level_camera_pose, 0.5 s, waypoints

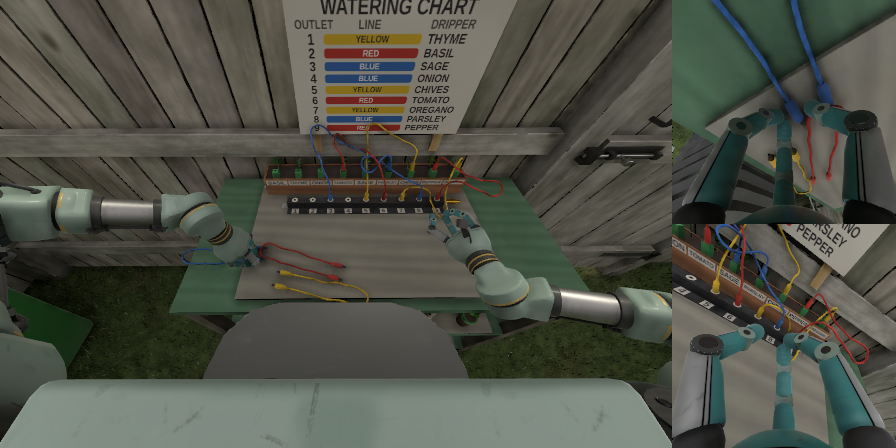R 299 474 382, -10 23 97, 99 0 10, 17, tips 0 -34 147, 8 3 147, -7 3 146. L -251 598 313, 17 98 5, -1 -5 100, 18, tips 0 34 147, 8 -4 147, -6 -3 146. Base. Head 0 53. Camera 636, 0 80 60, 100 0 0
R575619345490523597599500510017t500500500i500500500m500500500 L437649328517598505499495600018t500500500i500500500m500500500 B500500500 E500500

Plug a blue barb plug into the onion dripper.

R575618345490523597599500510017i499500500m501500499 L437652325517598505499495600017i499500500m500500499
